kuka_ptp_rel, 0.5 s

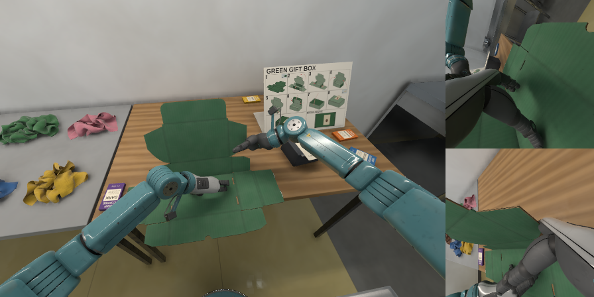R joints 51 33 -47 68 -75 62 -123, 549 -101 907, -30 95 -10, 64 12 -76, 96, tips 15 -12 123, 21 105 124, 6 109 125. L joints 37 18 -53 94 45 -54 -48, 474 -13 794, 40 -5 -92, 0 100 -5, 96, tips 15 16 119, 21 -104 125, 4 -106 125. Torso joints 304. Base. Head -8 47. Camera 148 -12 1359, 67 -10 -73, -15 -99 0

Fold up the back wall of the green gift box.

R: PTP_REL {A1 -9.96, A2 1.86, A3 7.30, A4 3.97, A5 6.54, A6 2.00, A7 -32.63}
R: SET_index({index_x 0.2, index_y 0.2, index_z -0.2})
R: SET_middle({middle_x -1.2, middle_y -2.3, middle_z 0.3})
L: PTP_REL {A1 0.04, A2 -0.04, A3 -0.01, A4 -0.07, A5 0.02, A6 0.00, A7 -0.02}
L: GRIP(91.0)
